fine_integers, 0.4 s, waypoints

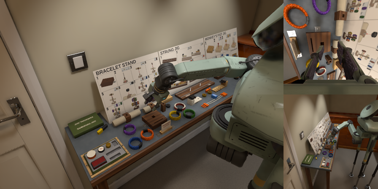R 629 -107 943, 46 -12 -88, 86 -18 47, 40. Base. Camera 162 450 1474, 58 -61 -54, -74 -66 -5
62914,-10710,94333,21119,17094,4033,4003,0,0,0

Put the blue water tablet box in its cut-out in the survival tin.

58458,-25496,94332,19812,16172,2107,4005,1,-5,0
